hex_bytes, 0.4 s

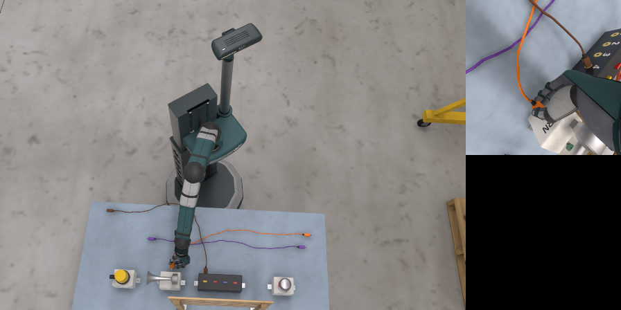R -182 2225 373, -66 69 -28, 75 62 -23, 12, tips 15 29 125, 24 54 125, 7 57 125. Base. Camera 3116, 5 91 41, 100 -5 0

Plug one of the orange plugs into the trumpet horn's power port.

78A81682E8137ED811FFF7F48077F9800800800800800800800800800
